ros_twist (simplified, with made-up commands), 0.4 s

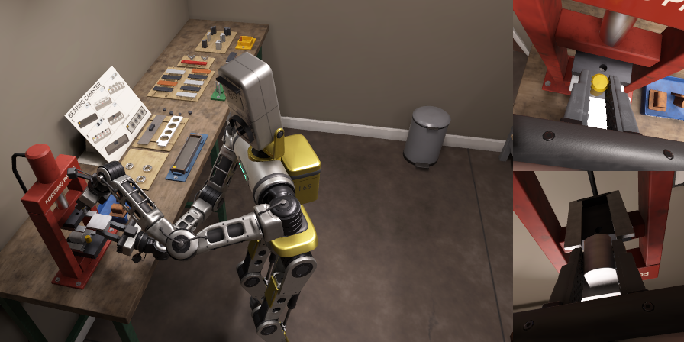R 585 -59 187, 83 -48 30, 50 86 -1, 30. L 619 -68 304, 59 -34 -73, -50 -87 0, 17. Base. Camera 350 1009 1288, -20 -71 -67, -95 30 -3

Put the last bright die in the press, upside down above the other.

right_twist: {linear: {x: 0.053, y: -0.033, z: -0.008}, angular: {x: 0.00, y: 0.00, z: 0.00}}
right_gripper: {position: 0.000}
left_twist: {linear: {x: 0.000, y: 0.000, z: 0.000}, angular: {x: 0.00, y: 0.00, z: 0.00}}
left_gripper: {position: 0.000}
cmd_vel: {linear: {x: 0.000, y: 0.000}, angular: {z: 0.000}}
